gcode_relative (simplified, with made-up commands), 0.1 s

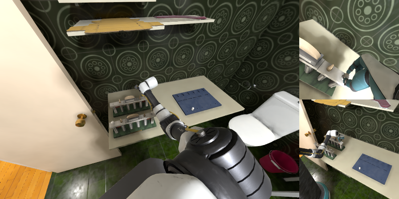R 584 -427 161, 0 0 -100, 93 -36 0, 6, tips 16 32 124, 16 61 125, 7 45 63, -10 43 56, -22 42 51. Base. Head -38 46. Camera 55 -55 764, 55 -43 -72, -62 -79 0

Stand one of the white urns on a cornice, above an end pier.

G91 G1 X-0.3 Y0.1 Z-1.6 A0.0 B0.0 C0.0 S0.0
M100 (thumb) 0.5 -1.0 0.2
M100 (index) -0.7 1.3 0.0
